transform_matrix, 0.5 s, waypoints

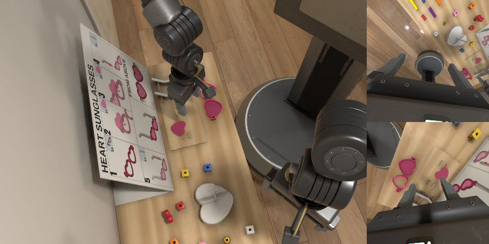R 444 -217 873, 8 7 -99, 99 15 9, 62. L 545 158 1049, 0 0 -100, 0 -100 0, 110. Base. Camera 744 122 1762, -25 -32 -91, -66 75 -8
right matrix: -0.155 0.985 0.075 0.444 0.986 0.150 0.073 -0.217 0.061 0.085 -0.995 0.873; gripper: 0.062
left matrix: 1.000 0.000 -0.001 0.545 0.000 -1.000 0.000 0.158 -0.001 0.000 -1.000 1.049; gripper: 0.110
base: 0.000 0.000 0.000

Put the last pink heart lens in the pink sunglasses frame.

right matrix: 0.521 0.843 0.135 0.486 0.833 -0.537 0.133 -0.227 0.184 0.043 -0.982 0.846
